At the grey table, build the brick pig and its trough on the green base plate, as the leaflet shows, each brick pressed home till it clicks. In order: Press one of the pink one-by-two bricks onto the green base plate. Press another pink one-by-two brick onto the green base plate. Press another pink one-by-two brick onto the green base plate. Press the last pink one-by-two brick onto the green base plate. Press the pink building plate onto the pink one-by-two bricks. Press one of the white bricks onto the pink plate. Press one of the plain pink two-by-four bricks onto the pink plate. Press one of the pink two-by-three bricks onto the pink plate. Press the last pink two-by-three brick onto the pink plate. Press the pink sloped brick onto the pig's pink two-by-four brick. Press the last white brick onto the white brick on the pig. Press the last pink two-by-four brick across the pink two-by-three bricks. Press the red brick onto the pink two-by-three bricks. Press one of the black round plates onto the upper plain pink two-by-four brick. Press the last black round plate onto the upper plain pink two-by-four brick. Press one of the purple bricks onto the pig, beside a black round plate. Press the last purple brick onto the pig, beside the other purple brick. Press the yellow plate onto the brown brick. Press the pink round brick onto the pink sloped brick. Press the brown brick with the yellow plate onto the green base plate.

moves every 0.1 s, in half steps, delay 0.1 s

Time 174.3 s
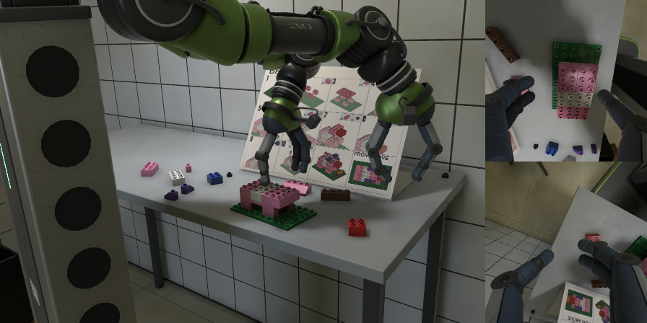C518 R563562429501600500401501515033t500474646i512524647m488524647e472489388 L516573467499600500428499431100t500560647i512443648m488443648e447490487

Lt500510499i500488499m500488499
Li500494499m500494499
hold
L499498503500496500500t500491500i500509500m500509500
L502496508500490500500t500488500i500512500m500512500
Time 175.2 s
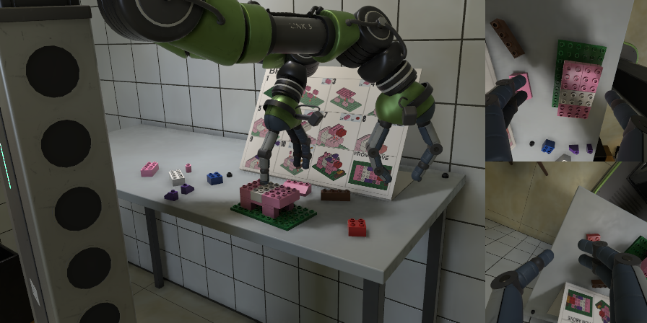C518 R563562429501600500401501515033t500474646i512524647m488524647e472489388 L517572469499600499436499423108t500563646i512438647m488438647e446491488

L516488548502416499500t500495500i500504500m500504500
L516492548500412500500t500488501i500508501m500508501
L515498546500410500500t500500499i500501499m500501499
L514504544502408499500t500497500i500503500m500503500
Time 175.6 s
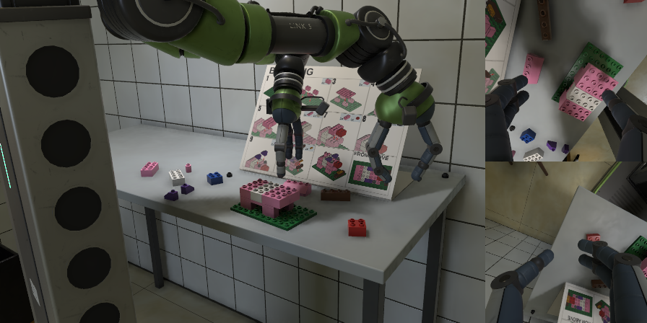C518 R563562429501600500401501515033t500474646i512524647m488524647e472489388 L519570477499600500474500403098t500557646i512441648m488441648e441492490

L513512542502408499500t500506499i500497499m500497499
L514518540502410499500
L512524539502410499500
L513528538502410499500
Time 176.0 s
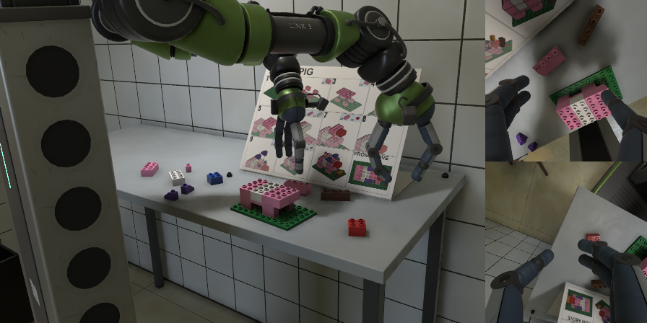C518 R563562429501600500401501515033t500474646i512524647m488524647e472489388 L522572484499600500525500403099t500559646i512442647m488442647e436492490

L512532539502412499500
L513534536501420497500
L510530531501434497500
L507524523502450499500
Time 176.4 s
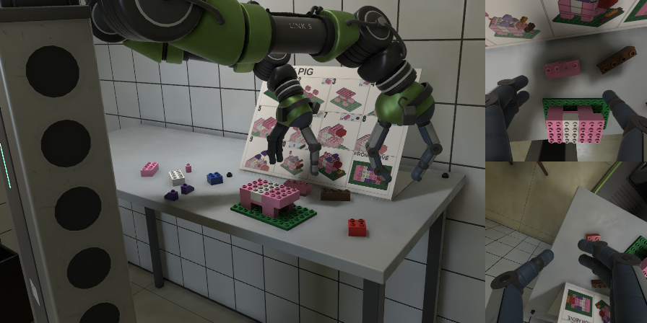C518 R563562429501600500401501515033t500474646i512524647m488524647e472489388 L524577490499600500567501426101t500560646i512441647m488441647e433492490

L505516515502468499500
hold
hold
hold
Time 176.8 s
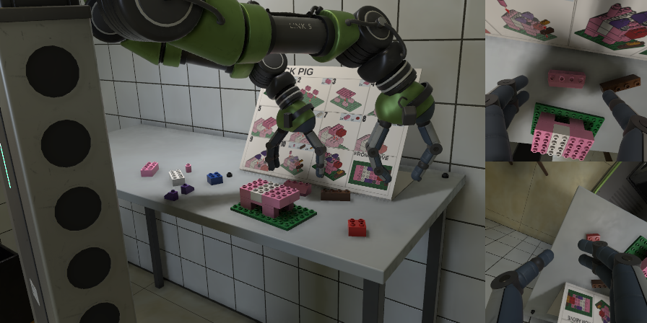C518 R563562429501600500401501515033t500474646i512524647m488524647e472489388 L525580493499600500582501443101t500560646i512441647m488441647e432492490

hold
L497506499t500497500i500504500m500504500
L497514499t500496500
L497528499t500496500i500504500m500504500
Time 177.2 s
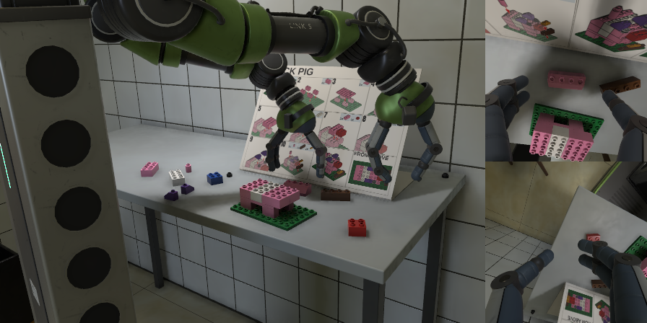C518 R563562429501600500401501515033t500474646i512524647m488524647e472489388 L525581493499600500583501444099t500559646i512443647m488443647e432492490

L497540499t500496500i500504500m500505500
L499542498t500496500i500505500
L497538499t500496500m500505500
L497530499t500496500i500505500m500505500
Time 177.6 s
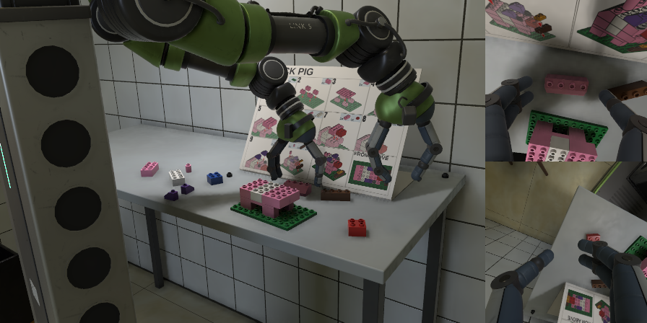C518 R563562429501600500401501515033t500474646i512524647m488524647e472489388 L525587493499600500583501444089t500554646i512448647m488448647e435492490

L497524499t500496500i500505500m500505500
Lt500496500i500505500m500505500
Lt500496500i500505500m500505500
Lt500495500i500505500m500505500
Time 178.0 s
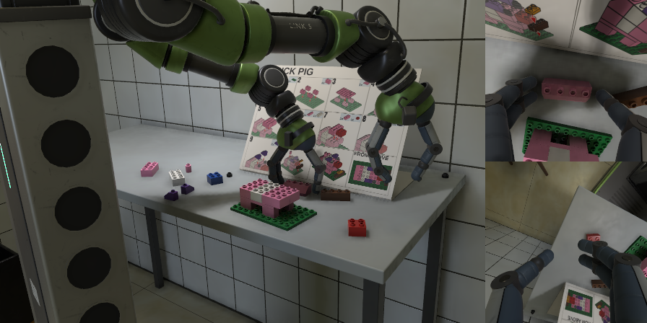C518 R563562429501600500401501515033t500474646i512524647m488524647e472489388 L525590493499600500583501444079t500549646i512453647m488454647e437492491

Lt500495500i500505500m500505500
Lt500495500i500505500m500505500
Lt500495500i500505500m500505500
Lt500495500i500505500m500505500
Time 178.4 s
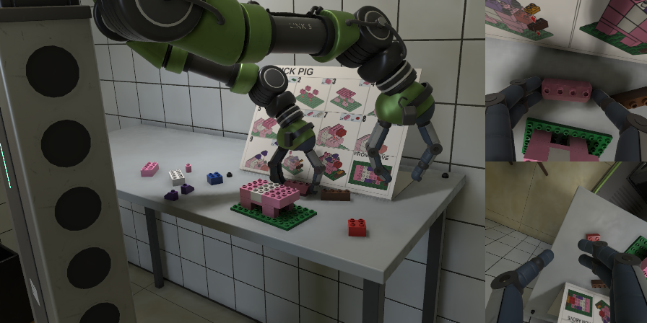C518 R563562429501600500401501515033t500474646i512524647m488524647e472489388 L525591493499600500583501444067t500544646i512459647m488459647e437492491

Lt500495500i500505500m500505500
Lt500495500i500505500m500505500
L500500500t500499500i500501500m500501500
Lt500490498i500507499m500507499
Lt500480495i500515497m500515497
Lt500473493i500520496m500520496
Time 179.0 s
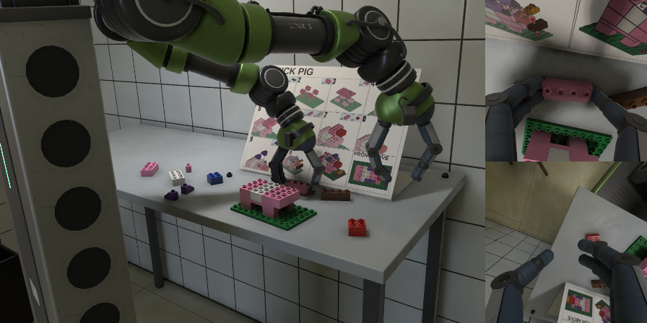C518 R563562429501600500401501515033t500474646i512524647m488524647e472489388 L525591493499600500583501444059t500539645i512463647m488463647e437492491

Lt500475494i500520496m500520496
Lt500475494i500522495m500522495
hold
L497492499
L497482499
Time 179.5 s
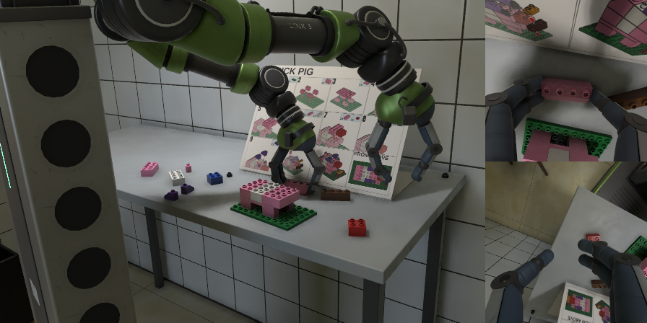C518 R563562429501600500401501515033t500474646i512524647m488524647e472489388 L525591493499600500583501444057t500538645i512463646m488463646e437492491

L497466499500504500500
L497452499500512500500
L494440496500530500500
L489430492500554500500
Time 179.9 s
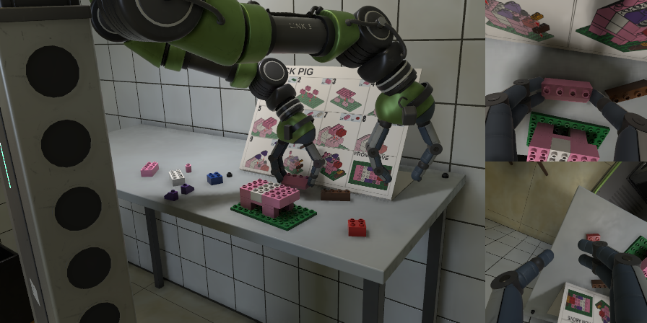C518 R563562429501600500401501515033t500474646i512524647m488524647e472489388 L525585493499600500581501441057t500538645i512463646m488463646e435492490

L480430485500576500500
L473434480502590499500
L463444473502596499500
L456458468502598499500
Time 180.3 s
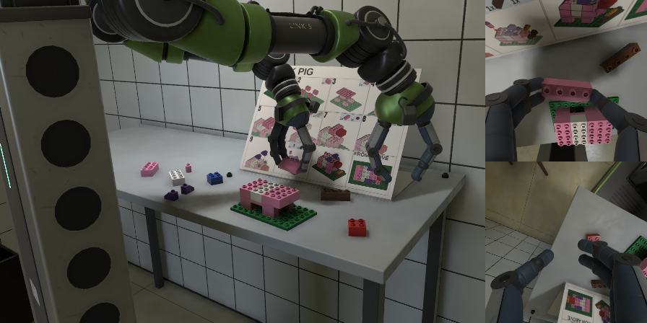C518 R563562429501600500401501515033t500474646i512524647m488524647e472489388 L522575491500600502551501414057t500538645i512463646m488463646e433492490

L449472462501600502500
L446484459501600502500
L443494458501598502500
L442498457500598500500
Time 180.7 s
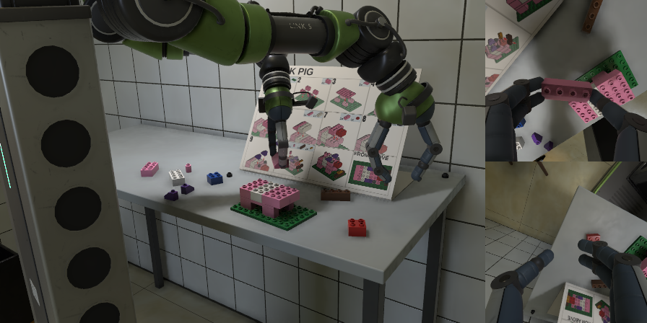C518 R563562429501600500401501515033t500474646i512524647m488524647e472489388 L515570485501600503498503400057t500538645i512463646m488463646e432492490

L440504457500596500500
L440508457500592500500
L447512463500578500500
L460516470500560500500
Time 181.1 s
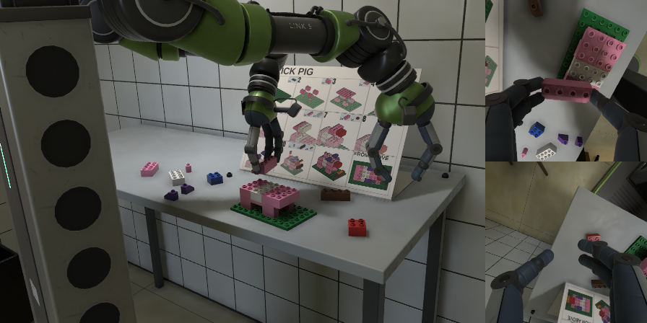C518 R563562429501600500401501515033t500474646i512524647m488524647e472489388 L506571478503600502448503415057t500538645i512463646m488463646e430493489

L470520479500540500500
L481526487
L488524493
hold
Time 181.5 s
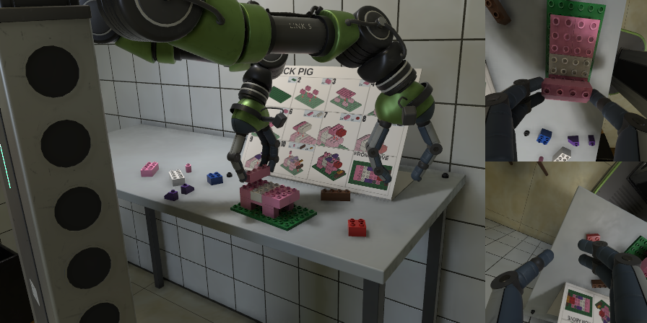C518 R563562429501600500401501515033t500474646i512524647m488524647e472489388 L501574475504600501430504428057t500538645i512463646m488463646e429493489

hold
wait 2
L500500500
L502500499501500502500
L503502501
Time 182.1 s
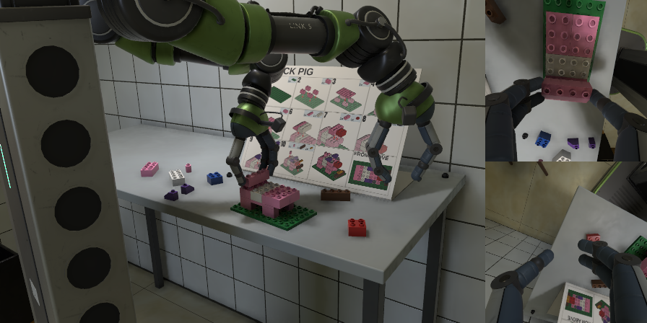C518 R563562429501600500401501515033t500474646i512524647m488524647e472489388 L501576475504600501430503429057t500538645i512463646m488463646e429493489

L502504499
L500504500
L498506501
L497506499
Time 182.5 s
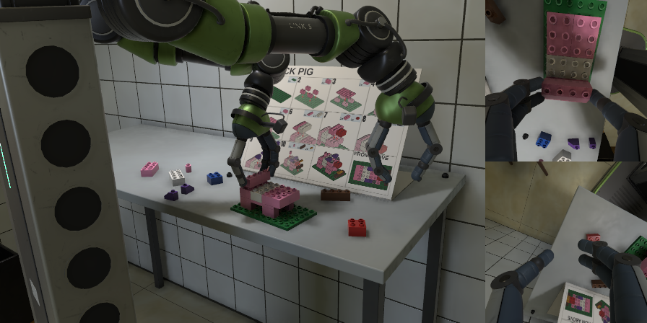C518 R563562429501600500401501515033t500474646i512524647m488524647e472489388 L501577475503600502430503429057t500538645i512463646m488463646e431492489

L497508499
L497512499
L498518501
L498522501
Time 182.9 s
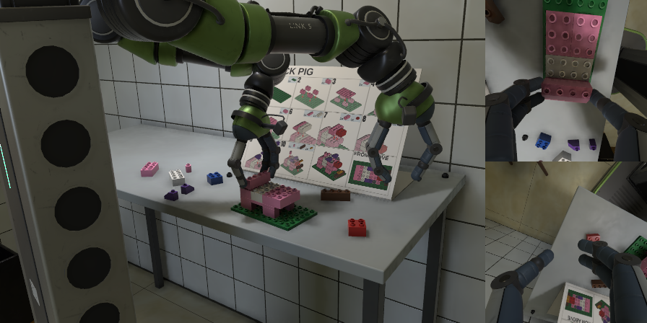C518 R563562429501600500401501515033t500474646i512524647m488524647e472489388 L501577475503600502430503429057t500538645i512463646m488463646e431492489

L498524501
L496524500
hold
hold
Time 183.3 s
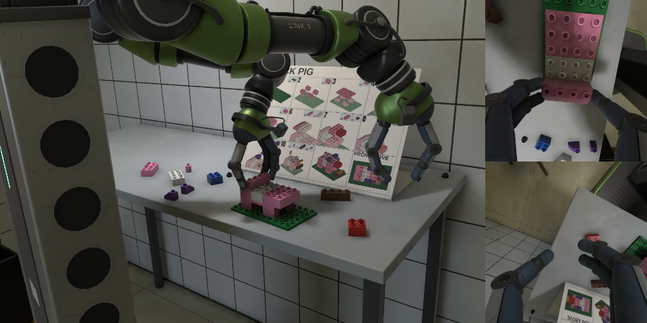C518 R562562429501600500401501515033t500474646i512524647m488524647e472489388 L502578475503600502430503429057t500538644i512464646m488464646e432492489

L496516500
L496508500
L496502500
L496500500
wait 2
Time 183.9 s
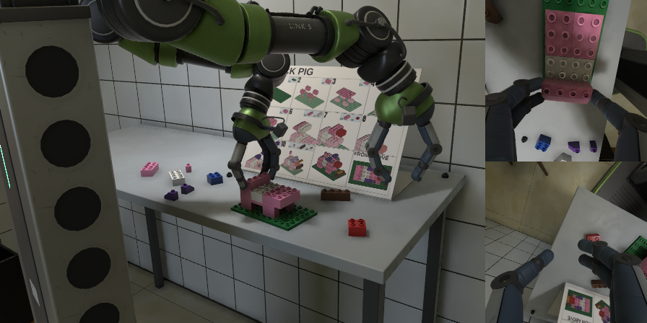C518 R563562429501600500401501515033t500474646i512524647m488524647e472489388 L502578475503600502430503429057t500538644i512463646m488463646e431493489

hold
L497500499t500480496i500516498m500516498
L497496499t500493500i500505500m500505500
L498490501t500501500i500499500m500499500
L498482501t500502500i500498500m500498500
L498470501t500503500i500497500m500497500
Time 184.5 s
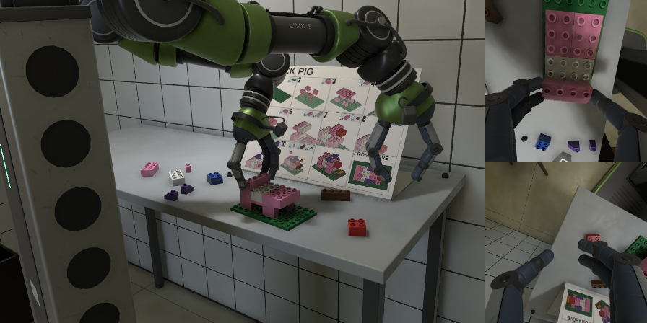C518 R563562429501600500401501515033t500474646i512524647m488524647e472489388 L501578475503600502430503429060t500539645i512462646m488462646e431493489

L497462499
L497462499
L497468499
L497480499
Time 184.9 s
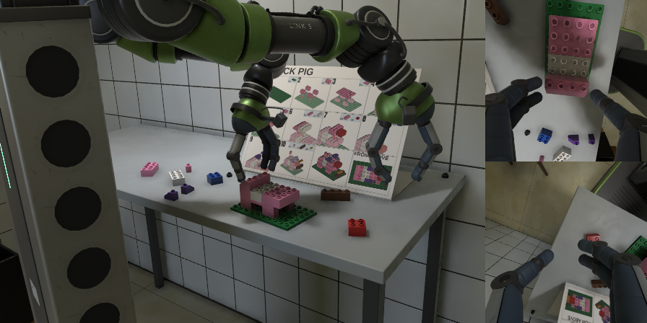C518 R563562429501600500401501515033t500474646i512524647m488524647e472489388 L501573475503600502430503429065t500542645i512460646m488460646e429493489

hold
Lt500500501
L500498500
hold
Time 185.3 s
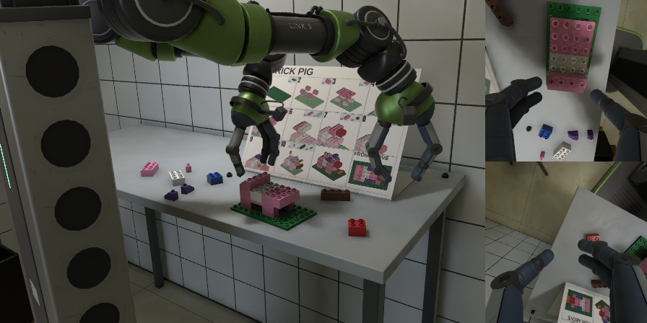C518 R563562429501600500401501515033t500474646i512524647m488524647e472489388 L501570475503600502430503429065t500542646i512460646m488460646e429493489

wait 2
Lt500496500i500504500m500504500
L499502498498500501500t500488500i500512500m500512500
Lt500488500i500512500m500512500
L499502498499500503500t500488500i500512500m500512500
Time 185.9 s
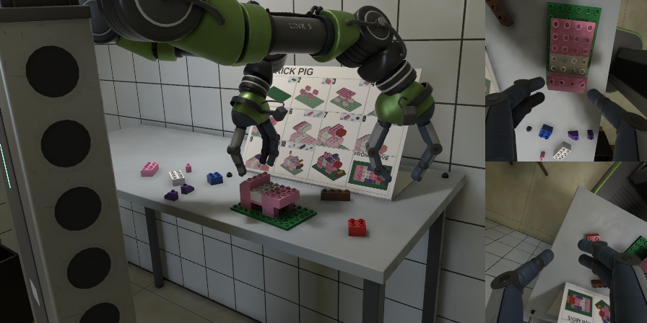C518 R563562429501600500401501515033t500474646i512524647m488524647e472489388 L501570475502600501430503429052t500535646i512466647m488466646e429493489

Lt500496499i500503500m500503500
L499502498t500488497i500509498m500508498
L499506498t500498500i500501500m500501500
L499512498t500491498i500507499m500507499
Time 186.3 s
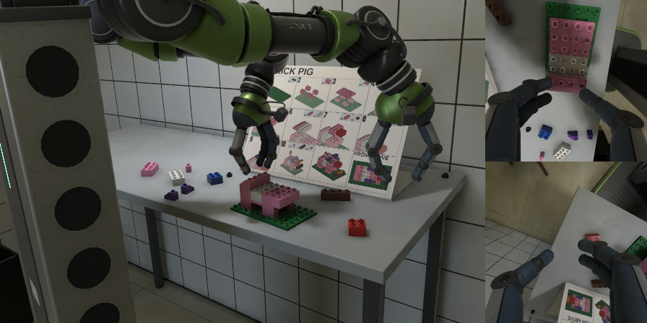C518 R563562429501600500401501515033t500474646i512524647m488524647e472489388 L502571474501600501430502429032t500524644i512475646m488475646e430493489

L499522498t500502501i500500501m500500501
L499528498t500497500i500503500m500502500
L499530498t500504502i500498501m500499501
L497534499
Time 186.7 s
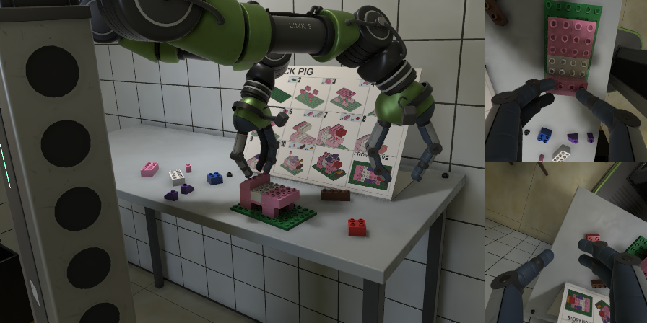C518 R562562429501600500401501515033t500474646i512524647m488524647e472489388 L502573474501600501430501429027t500521644i512477646m488477646e431492489

L498534501500498500500t500505502
Lt500507503
Lt500509504
L501528502t500510505i500496501
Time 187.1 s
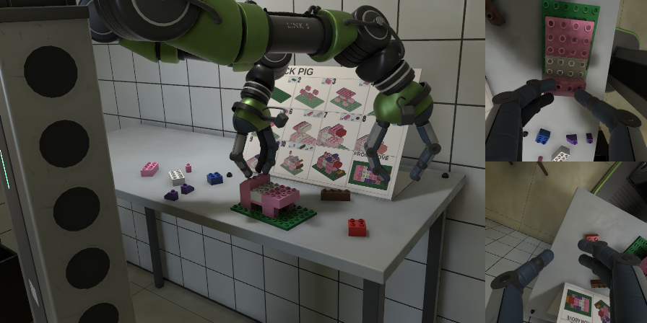C518 R562562429501600500401501515033t500474646i512524647m488524647e472489388 L501573474500600499430500429025t500520642i512479646m488476647e432492489

L501518502t500511505
L499504503t500512506i500495502
L498494501t500513506i500494502
L497486499t500513505i500494502
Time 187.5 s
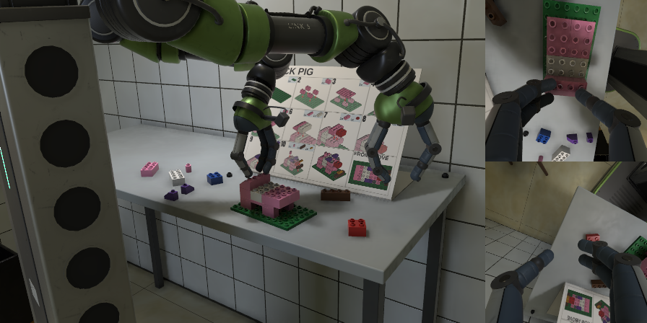C518 R562562429501600500401501515033t500474646i512524647m488524647e472489388 L502573474500600499430500429027t500522645i512478646m488476647e432492489

L495488498
Lt500502500i500501500
Lt500494498i500502499
Lt500493497i500503499
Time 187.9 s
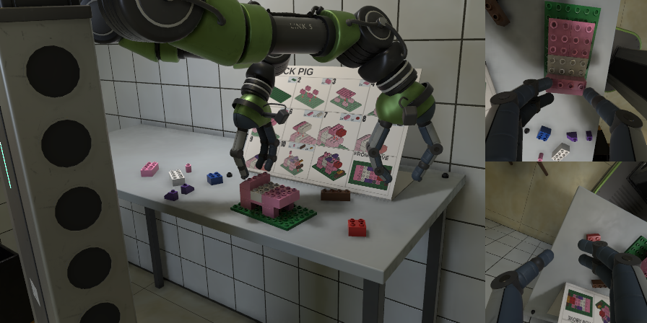C518 R563562429501600500401501515033t500474646i512524647m488524647e472489388 L502571474501600501430501428040t500532648i512474648m488476647e430493489

hold
hold
L500498500
hold
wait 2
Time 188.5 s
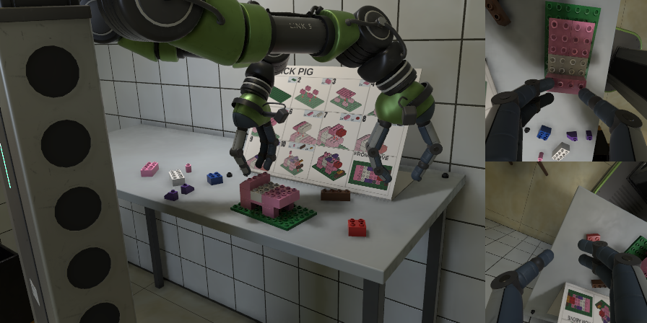C518 R563562429501600500401501515033t500474646i512524647m488524647e472489388 L502571474501600501430501428032t500526646i512476647m488476647e430493489

L498502501
L498510501
L500522500
L499530498
L499534498
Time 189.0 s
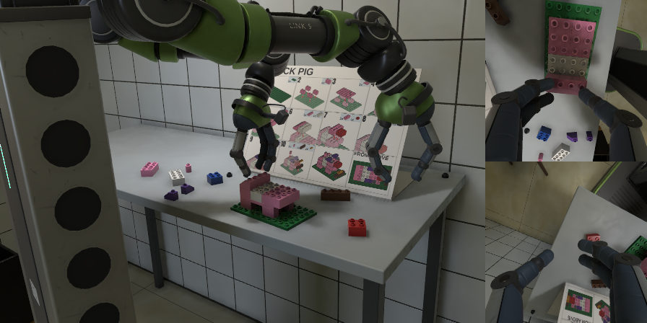C518 R563562429501600500401501515033t500474646i512524647m488524647e472489388 L502572474501600501430501428032t500526646i512476647m488476647e431492489

L495536498t500498500
L496538500t500499500i500498501m500501500
Lt500496499i500501501m500504499
Lt500493499i500505501m500506499
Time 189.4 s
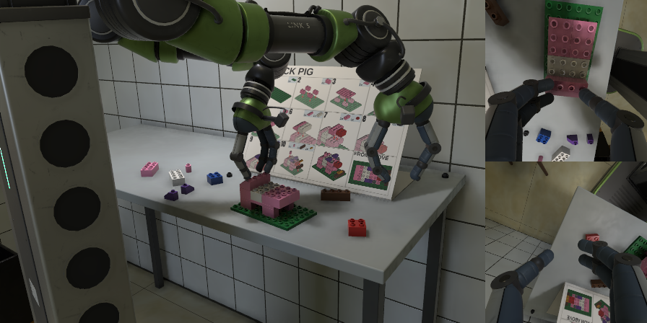C518 R562562429501600500401501515033t500474646i512524647m488524647e472489388 L502573474502600500430502428033t500526645i512475644m488476647e431492489

L498532501t500488497i500509500m500509497
L497518499t500485497i500512500m500510497
L498504501
L499486503t500493500i500508499m500502499
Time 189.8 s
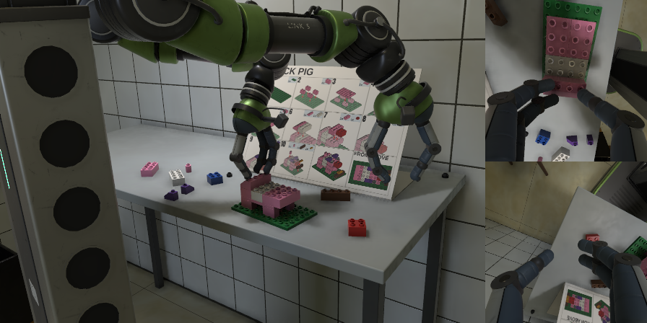C518 R562562429501600500401501515033t500474646i512524647m488524647e472489388 L501574474501600500430501428021t500519641i512478645m488485644e431492489

L499480503t500497500i500505499m500497501
L498480501t500501501i500503499m500494502
Lt500510503i500494502m500489503
Lt500509503
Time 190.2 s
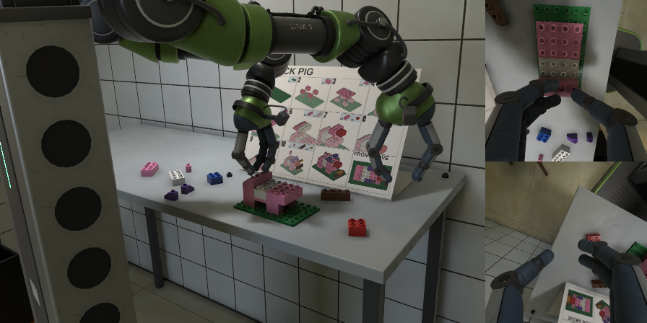C518 R563562429501600500401501515033t500474646i512524647m488524647e472489388 L502572474501600501430501428015t500516642i512482645m488485644e430493489

L497496499
hold
hold
R506500495500502500500 L498492501499502494500t500509500i500491500m500491500
